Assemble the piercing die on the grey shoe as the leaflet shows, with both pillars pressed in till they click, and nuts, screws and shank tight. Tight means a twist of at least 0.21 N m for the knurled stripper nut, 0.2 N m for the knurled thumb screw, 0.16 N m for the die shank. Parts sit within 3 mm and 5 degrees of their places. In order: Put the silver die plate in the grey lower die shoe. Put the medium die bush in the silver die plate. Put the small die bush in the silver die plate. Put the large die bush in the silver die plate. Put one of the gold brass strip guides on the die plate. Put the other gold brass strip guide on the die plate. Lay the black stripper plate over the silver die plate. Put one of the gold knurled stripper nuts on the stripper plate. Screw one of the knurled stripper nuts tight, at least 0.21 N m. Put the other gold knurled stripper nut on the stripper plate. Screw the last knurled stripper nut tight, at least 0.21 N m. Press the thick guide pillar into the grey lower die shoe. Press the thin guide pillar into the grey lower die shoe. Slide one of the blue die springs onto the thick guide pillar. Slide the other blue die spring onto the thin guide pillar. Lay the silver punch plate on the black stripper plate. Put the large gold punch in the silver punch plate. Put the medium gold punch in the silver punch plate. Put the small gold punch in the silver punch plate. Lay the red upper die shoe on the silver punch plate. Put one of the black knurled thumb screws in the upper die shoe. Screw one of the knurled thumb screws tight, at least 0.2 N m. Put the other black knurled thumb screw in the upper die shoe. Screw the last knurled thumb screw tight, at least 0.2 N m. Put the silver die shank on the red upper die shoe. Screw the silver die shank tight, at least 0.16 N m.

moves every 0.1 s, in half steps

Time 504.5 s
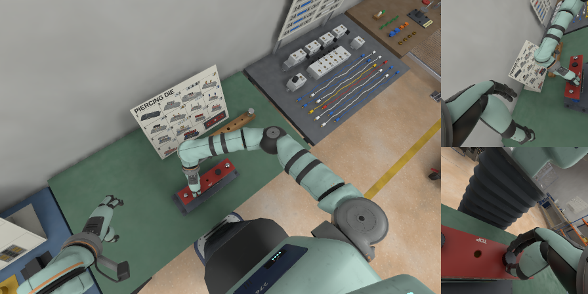C568 R492714287500600500506500400017t506525603i521553605m505556606e556646313 L446638254500600500510500401066t512500604i520421605m505421605e425604162

R504496502500528500500
hold
Rt516528488i497487495m501481491
hold
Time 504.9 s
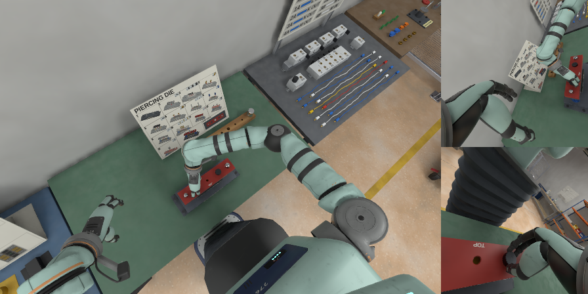C568 R492714287500600500495500400017t505525603i521553605m505556606e559647314 L447638254500600500510500401066t512500604i520421605m505421605e425604162

Rt517528488
R504498500500500500500
Rt517529487
hold
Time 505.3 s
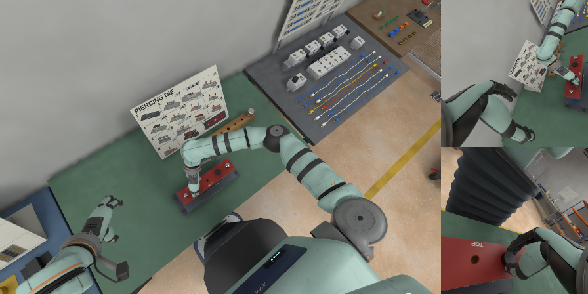C568 R491714286500600499495499400017t508524604i521554605m509555605e558647314 L446638254500600500510500401066t512500604i520421605m505421605e425604162

hold
Rt511519494i498491497m496487495
Rt502503500i500498500m499498500
Rt500499500i500501500m500501500
Rt501499500i500502500m501501500
